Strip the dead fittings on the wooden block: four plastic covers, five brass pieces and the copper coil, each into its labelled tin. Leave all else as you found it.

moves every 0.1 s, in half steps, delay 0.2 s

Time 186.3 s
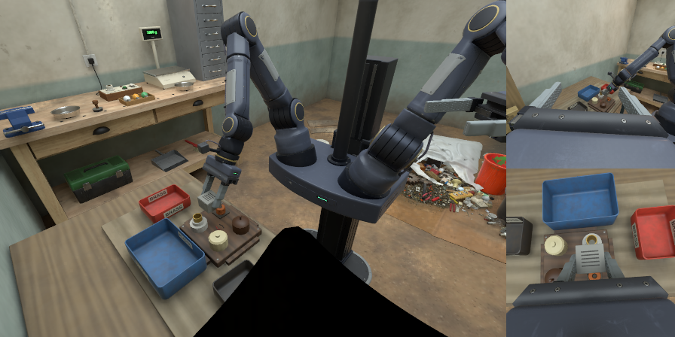C533 R459624392461584463430500572048e485521469 L576543350401507511511507599110e639516419

R431506421
R431508421
R432512424
R436514427
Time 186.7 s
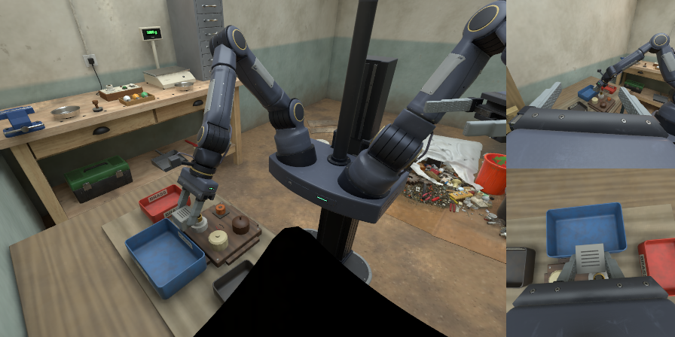C533 R444625374461584463430500572048e476532458 L575543350401507511511507599110e639516419

R445514439
R458512453499502502500
R477508474
R493502493
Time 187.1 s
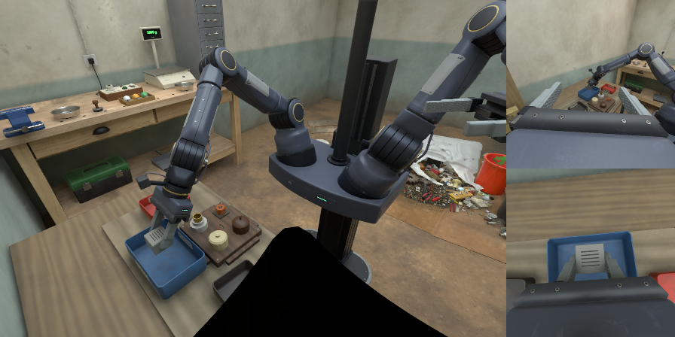C533 R432628360461584463430500572048e471544449 L575543350401507511511507599110e639516419

hold
hold
hold
R500534503500498500500
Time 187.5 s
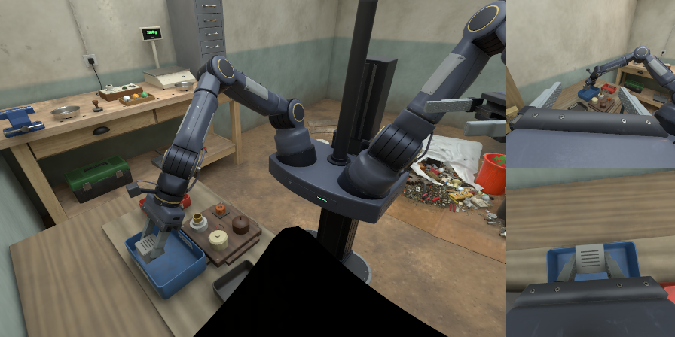C533 R430629357461584463431500572048e470545448 L576543350401507511511507599110e639516419

R500568503500496500500
R500574503
R502554504498498499510
R502530504498500499509
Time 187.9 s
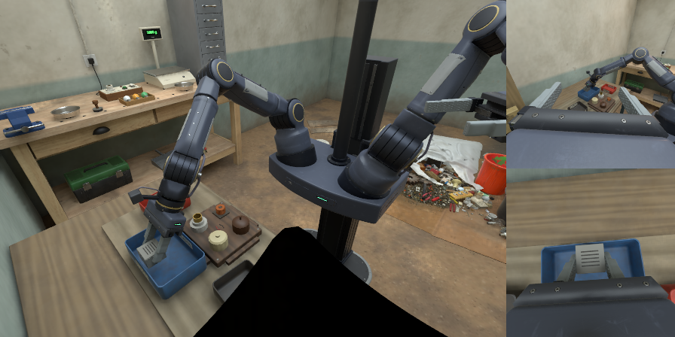C533 R430638357461584462430500571048e469549445 L575543350401507511511507599110e639516419

R500510503
hold
hold
hold
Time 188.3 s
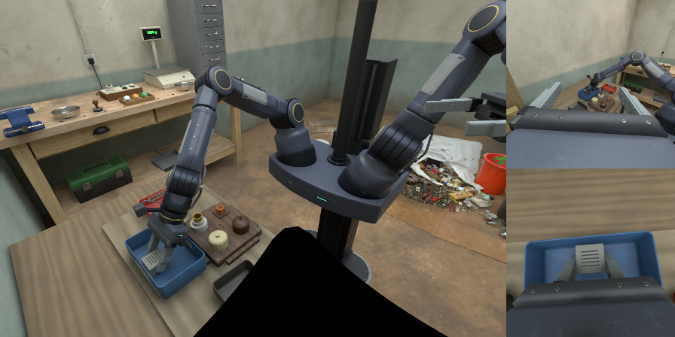C533 R430643358462584462430500571056e468551444 L576543350401507511511507599110e639516419

hold
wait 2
R502460501
R507424505500502500512
R533416516493514493500
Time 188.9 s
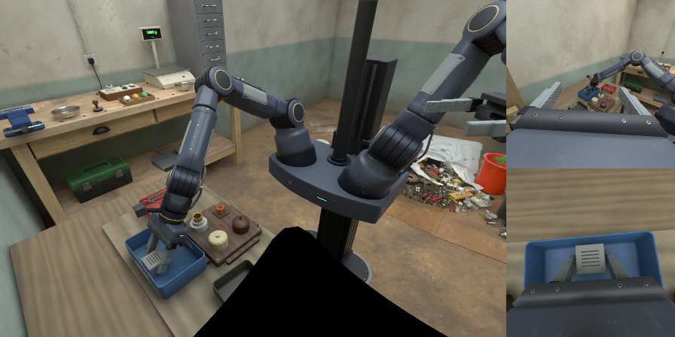C533 R430641358462584462430500571057e469550445 L575543350401507511511507599110e639516419

R563438533486532482500
R587460543479558468500
R598482548474580454500
R597496550476592448500
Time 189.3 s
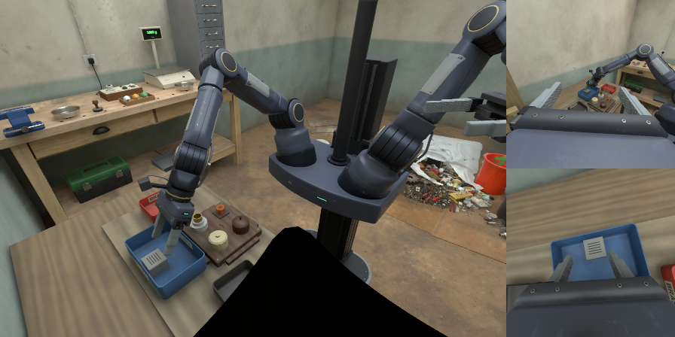C533 R442627363464585463449515585069e475537452 L576543350401507511511507599110e639516419

R593502549481598444500
R591506548491600444500
R592508551502602445500e528480495
R595508553513602451500
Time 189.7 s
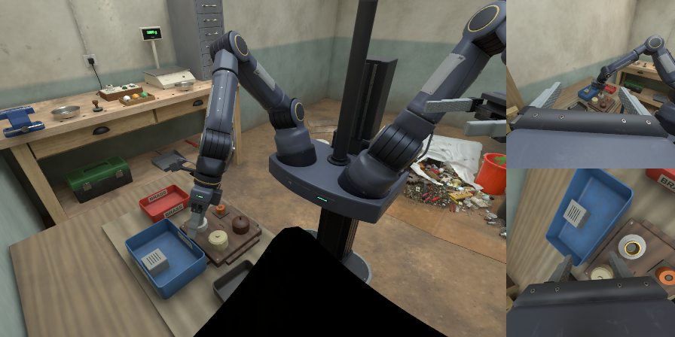C533 R461627374476593472524534591069e482529455 L576543350401507511511507599110e639516419

R598508553520598455500
R587508547520576465500
R571508538516554477500
R541506525511530488500
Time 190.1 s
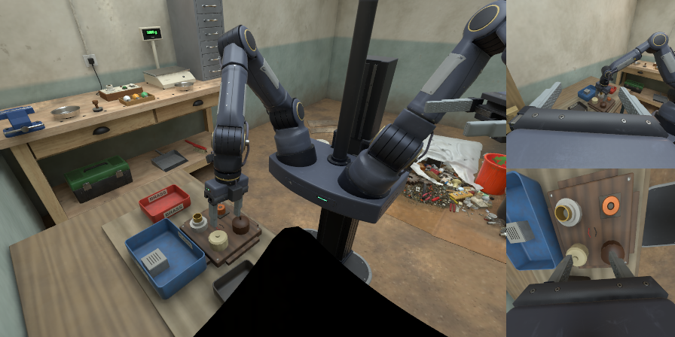C533 R481629384495600494583508555069e487526452 L576543350401507511511507599110e639516419

R521502512506514495500
R508500506502504497500
hold
hold
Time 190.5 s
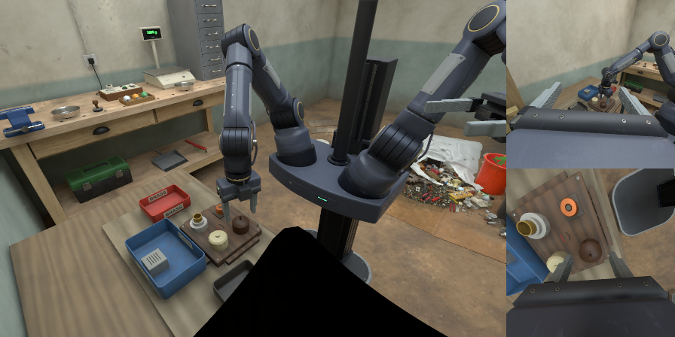C533 R486630387500600500590500543069e489525451 L576543350401507511511507599110e639516419

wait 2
R498526499
R497554498
R498556499
R500540500500500500460
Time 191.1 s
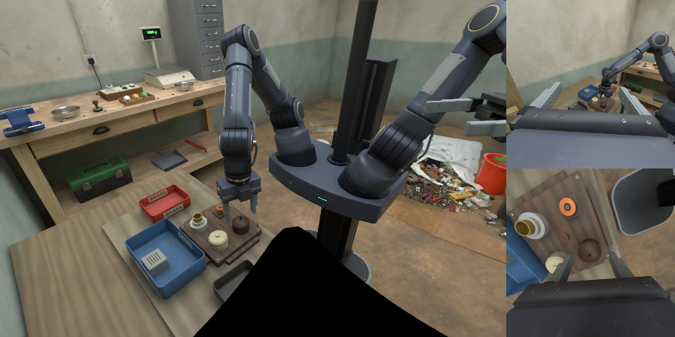C533 R486633387500600500590500543069e488528448 L576543350401507511511507599110e639516419

R500522503500500500460
R499508504500500500460
R500500503499500502460
R500500503499500502460
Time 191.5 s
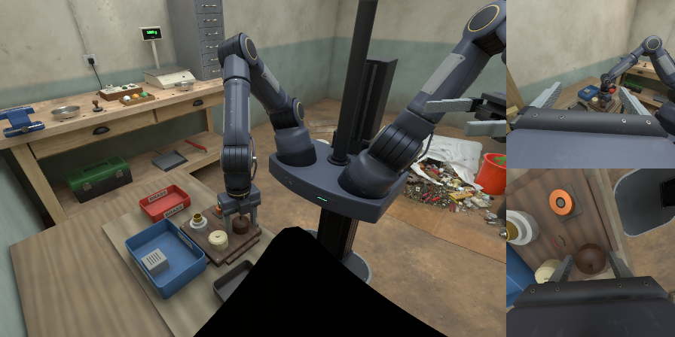C533 R486641387500600500590500543055e487531445 L576543350401507511511507599110e639516419

R500500503500500500490
R500500503500500500490
R500500503500500500490
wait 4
R500500503500454500500
R500498503500408500500
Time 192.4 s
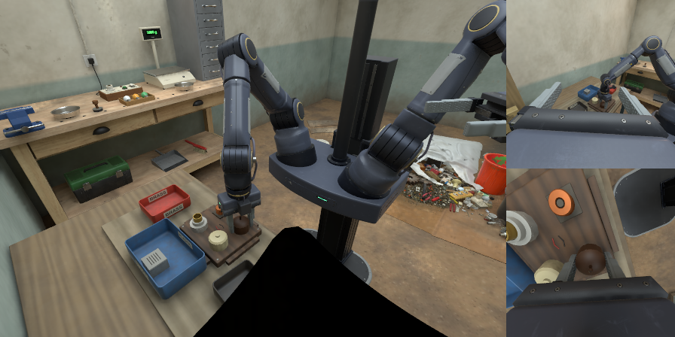C533 R486641387500600500590500543051e487531445 L576543350401507511511507599110e639516419

R499498502498384499500
R499498502498382499500
R499498502500386500500
R499498502500386500500
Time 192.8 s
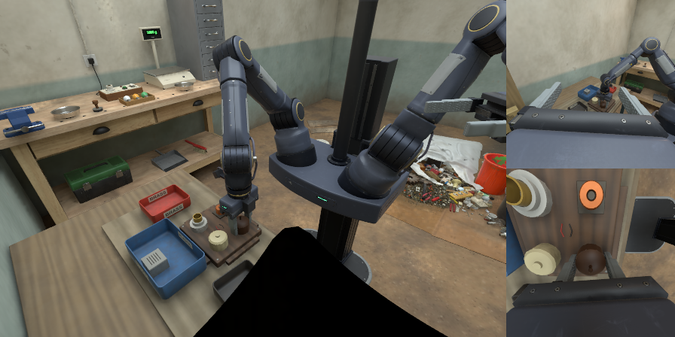C533 R486641387500600500547500588051e480534448 L576543350401507511511507599110e639516419

R499498502500386500500
R500498500500384500500
R500498500500386500500
R500498500500386500500
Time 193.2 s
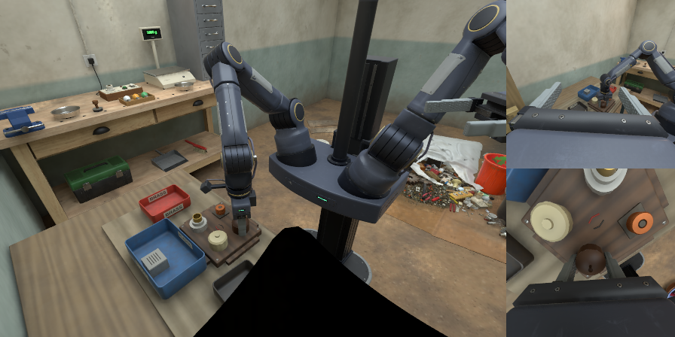C533 R486641387500600500466500594051e474538451 L576543350401507511511507599110e639516419

R500498500500388500500
R500498500500386500500
R500498500500388500500
R502498501500384500500
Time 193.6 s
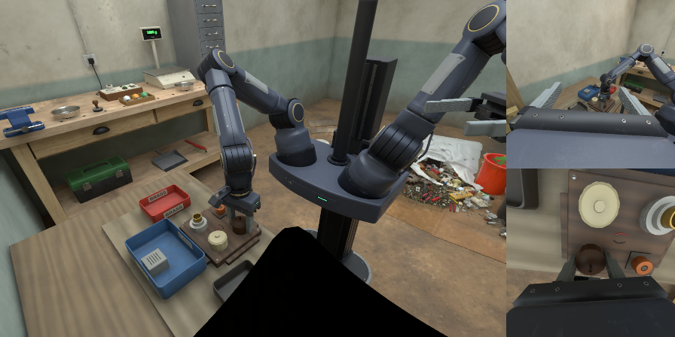C533 R486641387500600500407500538051e468543453 L575543350401507511511507599110e639516419

R503498500500384500500
R503498500500386500500
R503498500500386500500
R503498500500384500500
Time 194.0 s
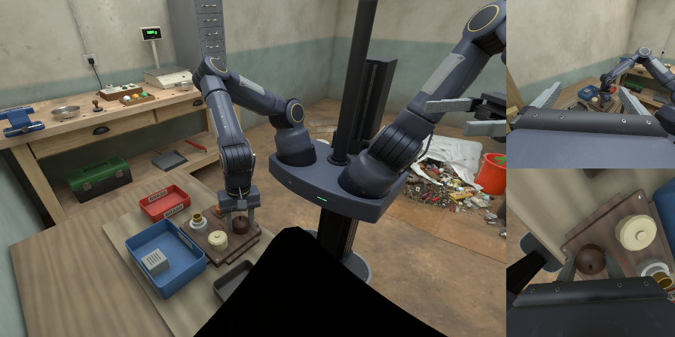C533 R486641387500600500410500457051e464549454 L575543350401507511511507599110e639516419

R503498502500386500500
R503498502500386500500
R503498502500386500500
R503498502500386500500
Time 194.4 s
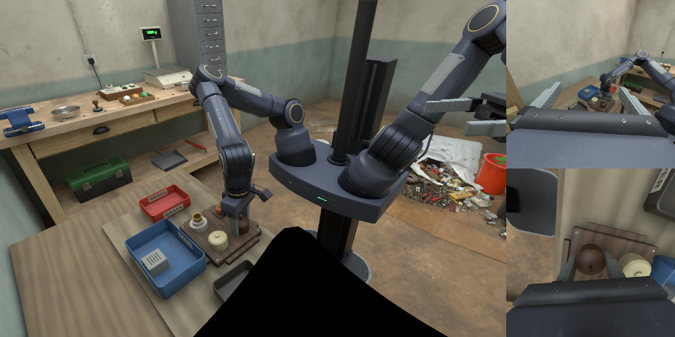C533 R486641387500600500472500404051e460554456 L575543350401507511511507599110e639516419

R503498502500386500500
R502498501500394500510
R502498501500430500500
hold
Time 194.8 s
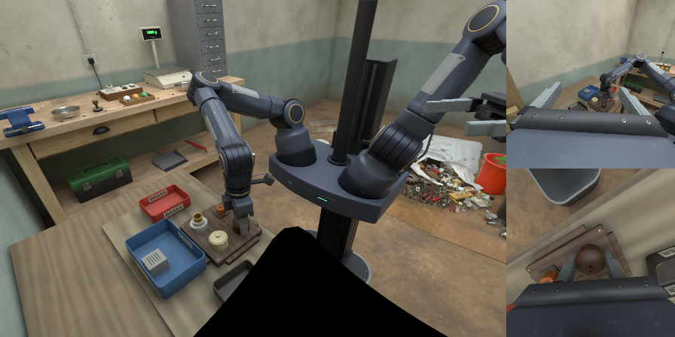C533 R486641387500600500553500415051e457559456 L575543350401507511511507599110e639516419

hold
hold
hold
R500500503500546500500
R500500503500592500500
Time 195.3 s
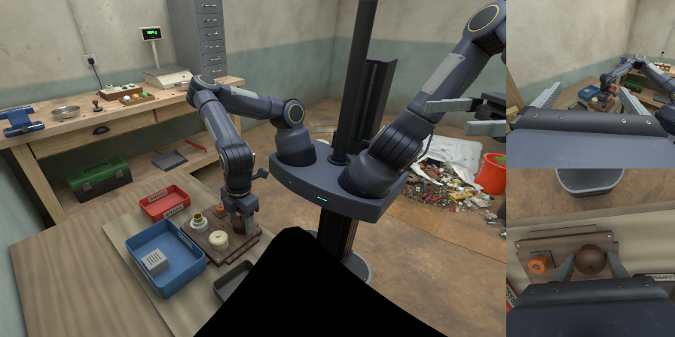C533 R486641387500600500569500427061e457560456 L576543350401507511511507599110e639516419

R500498503500612500500
R500498503500614500500
R500498503500616500500e512480497
R500498503500614500500
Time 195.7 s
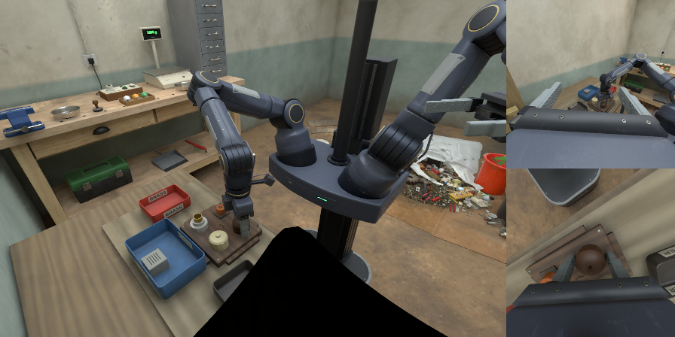C533 R486641387500600500511500401061e460555455 L575543350401507511511507599110e639516419

R500498500499616502500
R502498501500612500500
R500498503500614500500
R500500503500614500500
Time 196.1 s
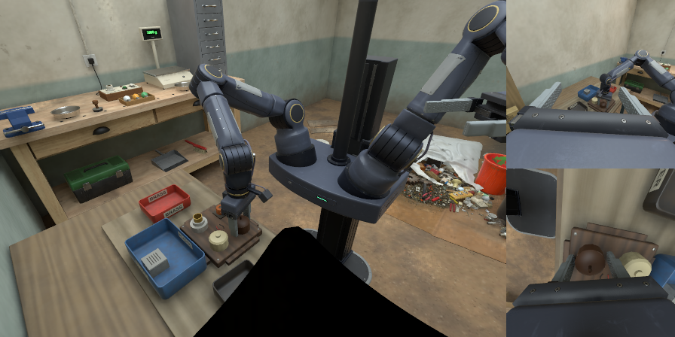C533 R486641387500600500434500425061e463550454 L575543350401507511511507599110e639516419

R502500501500614500500
R500498503500614500500
R499498502499614502500
R499498502499614502500
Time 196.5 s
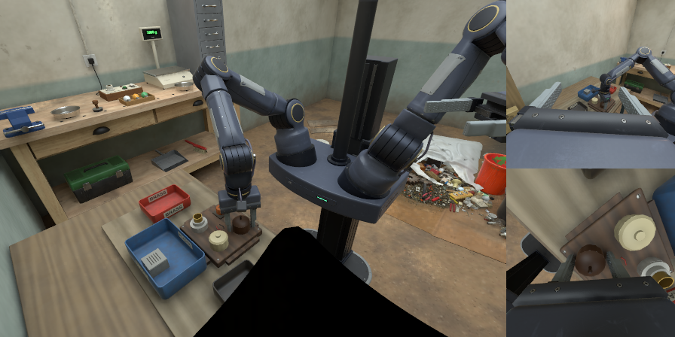C533 R486641387500600500401500489061e466546453 L575543350401507511511507599110e639516419

R500498503500614500500
R500498503500612500500
R502498501500612500500
R500498503500612500500
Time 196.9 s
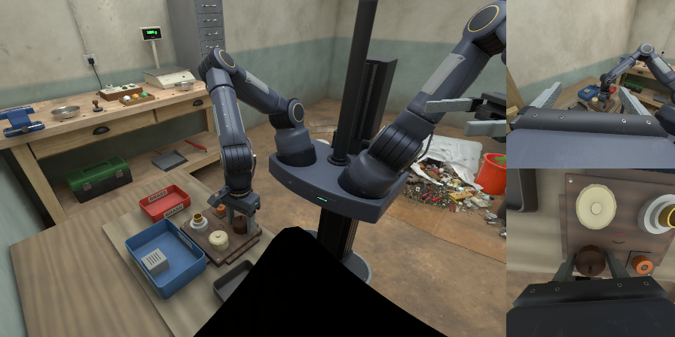C533 R486641387500600500433500574061e473539451 L576543350401507511511507599110e639516419

R499498502500616500500
R500498503500606500500
R502500501500568500500
R500500503500524500500
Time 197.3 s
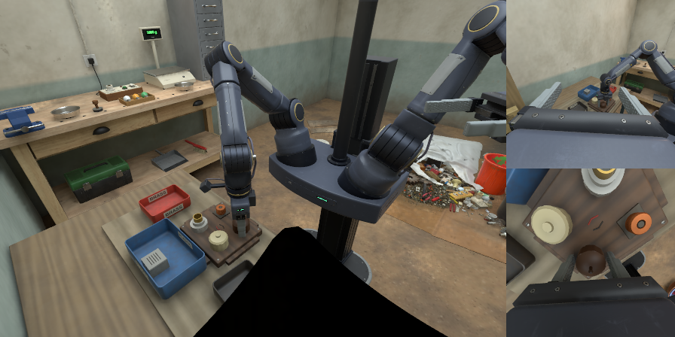C533 R486641387500600500509500600061e479535449 L576543350401507511511507599110e639516419

R499498502500504500500
R500498503500500500460
R500498503500500500460
R500498503500500500460
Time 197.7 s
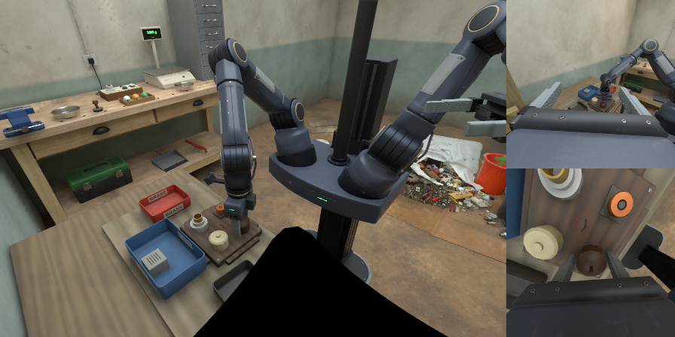C533 R486641387500600500529500596061e480534448 L575543350401507511511507599110e639516419

hold
hold
R500500500499498502460
R500500500499492502490
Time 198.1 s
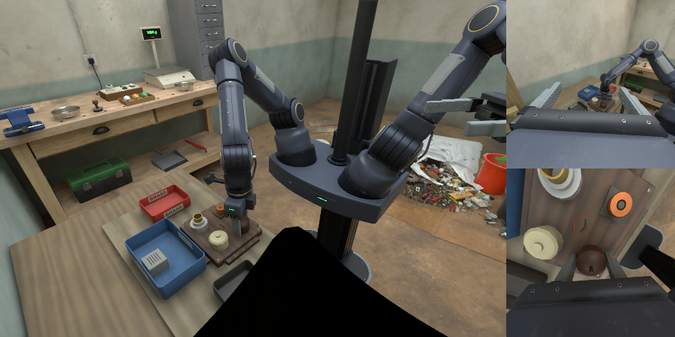C533 R486641387500600501529499596051e480534449 L576543350401507511511507599110e639516419

R500500500500454500490
R500500500500412500490
R500500500498388499500
R500500503498386499500
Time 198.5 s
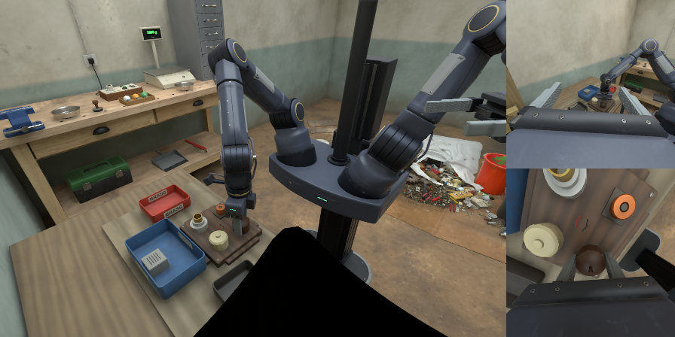C533 R486641387500600501507499600050e477536449 L576543350401507511511507599110e639516419

R500500503500386500500
R500500503500386500500
R500500503498384499500
R500500503500386500500
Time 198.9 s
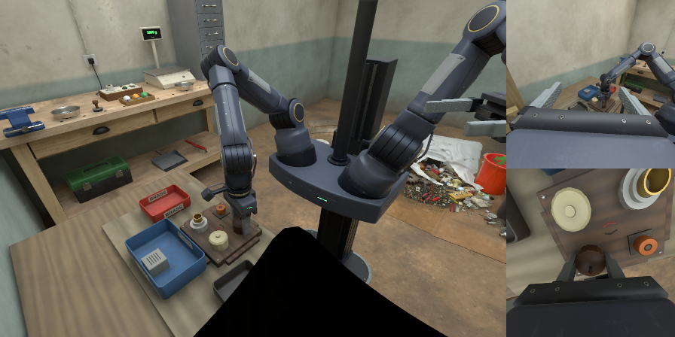C533 R486640387500600500430500572050e471541452 L576543350401507511511507599110e639516419

R500500503500386500500
R500500503501386498500
R500500503500388500500
R499500502500384500500
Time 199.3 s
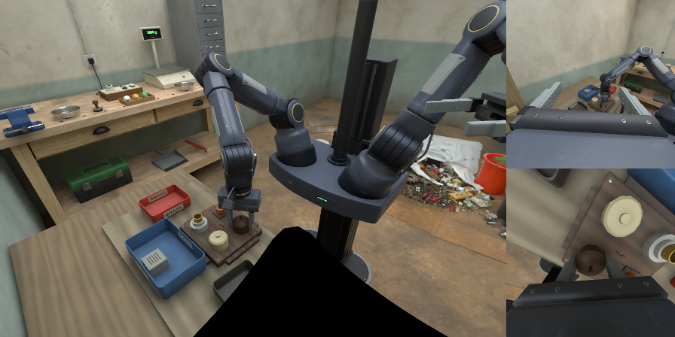C533 R486640387500600500400500506050e467544453 L576543350401507511511507599110e639516419

R499500502501386498500
R499500502501388498500
R498500503500384500500
R498500503500386500500
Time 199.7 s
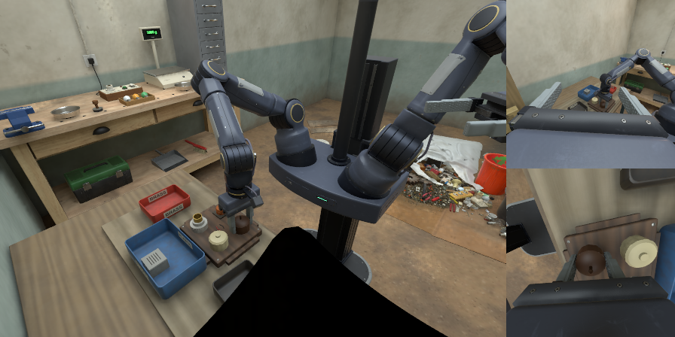C533 R486640387500600500436500423050e462551455 L576543350401507511511507599110e639516419

R499500502502388501500
R499500502500388500500
R499500502500384500500
R499500502502386501500
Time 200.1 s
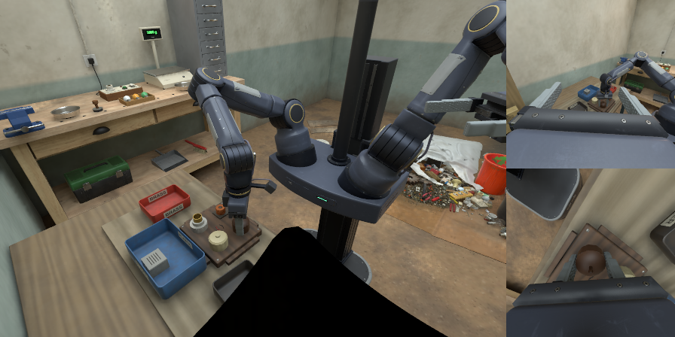C533 R486640387500600500514500401050e459556456 L576543350401507511511507599110e639516419

R499500502502386501500
R499498502500394500500e489528502
R499492502500432500500
R502486501502476501500
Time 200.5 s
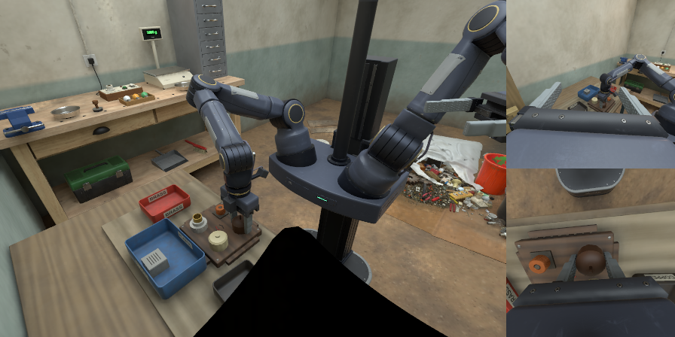C533 R486640387500600500576500436050e457560456 L575543350401507511511507599110e639516419

R502486501
hold
hold
R500500503
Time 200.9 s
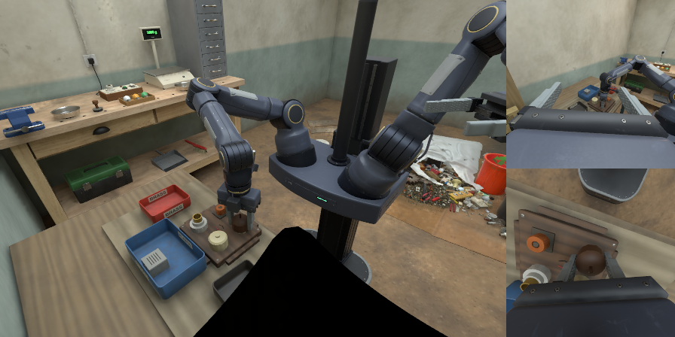C533 R486638387500600500592500461050e456561457 L576543350401507511511507599110e639516419

hold
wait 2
R496468499
R484442496497506500500
R460446484483542507500
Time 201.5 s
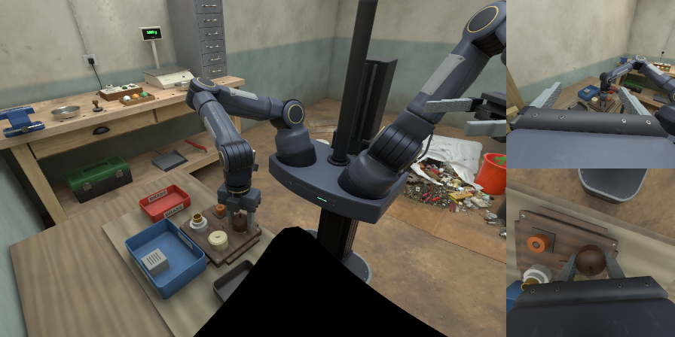C533 R486636387500600501592500461050e457561457 L575543350401507511511507599110e639516419

R439470476469582512500
R432484471460602508500
R438490473457606501500e500478534
R445494478457608491500
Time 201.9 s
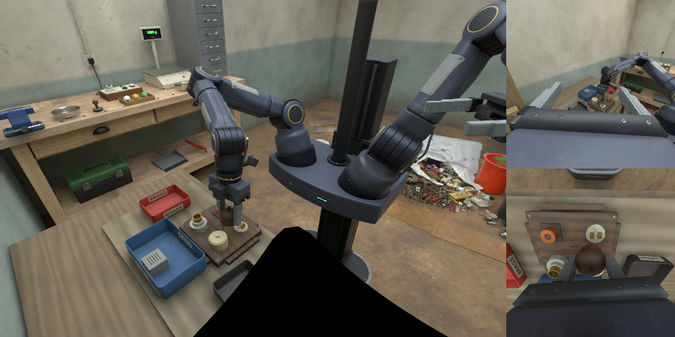C533 R475628381490598484563493423050e458553464 L575543350401507511511507599110e639516419

R451496479459608485500
R452496481464608479500
R454498485469606471500
R455500487476606465500
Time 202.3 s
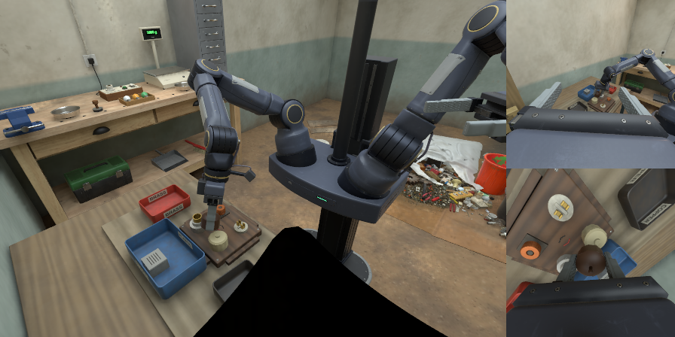C533 R464628376480593468488465407050e458550468 L575543350401507511511507599110e639516419

R455502487482610460500e495516487
R457504489491608457500
R457504489501608457500
R455504490509608460500
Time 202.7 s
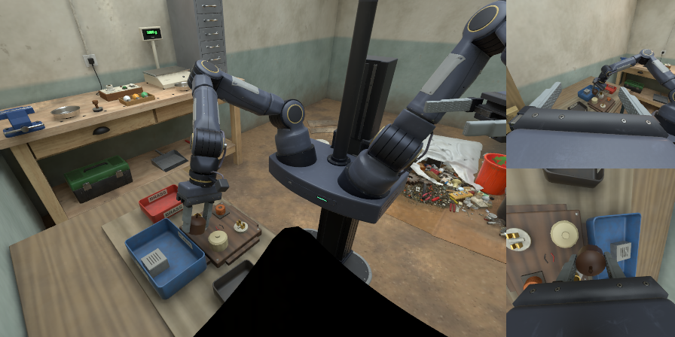C533 R454628373482594472419470450050e458552465 L575543350401507511511507599110e639516419

R454506492517606463500
R451506489522598469500
R454506489524584477500
R472504495515548489500
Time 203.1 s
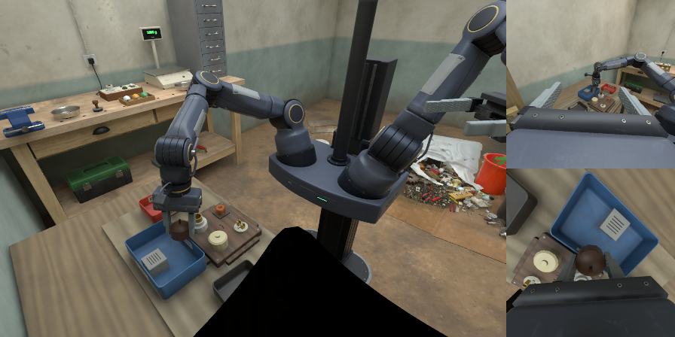C533 R445630371494599490401495514050e459557456 L575543350401507511511507599110e639516419

hold
hold
R499496502499500502500
hold
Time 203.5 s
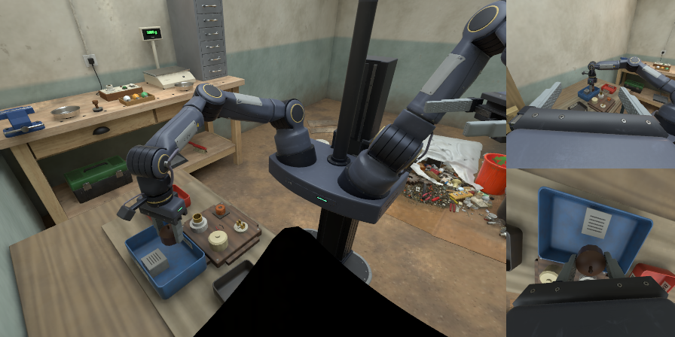C533 R440631369500600500409500542050e462563444 L576543350401507511511507599110e639516419

hold
hold
R502536501
R503570500
R503574500
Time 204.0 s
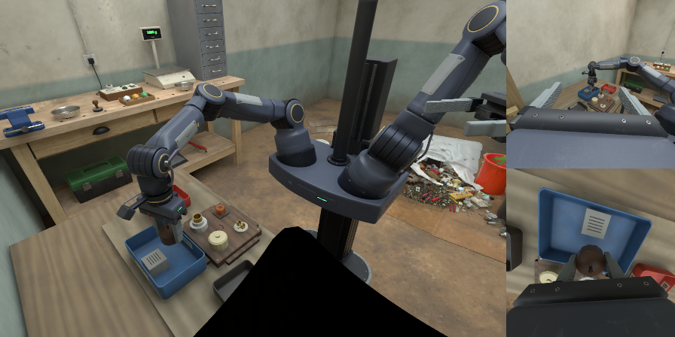C533 R440631369500600500410500543050e462564444 L576543350401507511511507599110e639516419

R500550500500500500510
R502528501500500500509
R500512503
hold
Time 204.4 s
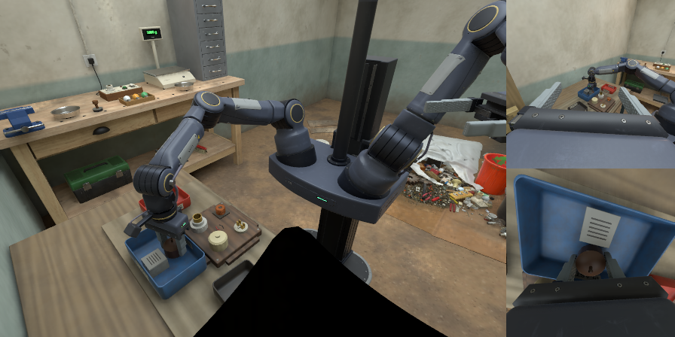C533 R440645369500600501410500543050e460570443 L575543350401507511511507599110e639516419

hold
hold
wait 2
R504462501497506500500
R507430500493518503511
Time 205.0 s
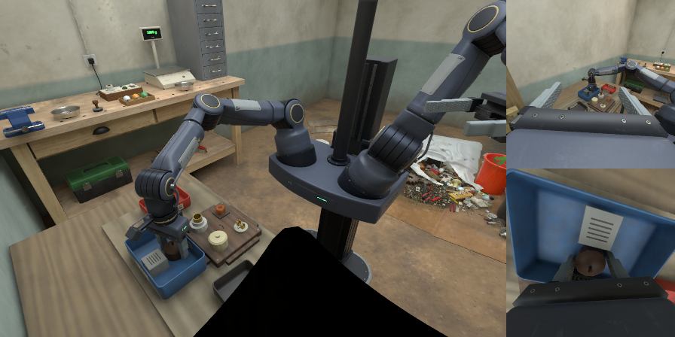C533 R440646369500600500409500543059e460571443 L575543350401507511511507599110e639516419

R516422499483550507500
R526436499474584509500
R533452502469600505500
R539466501470602498500
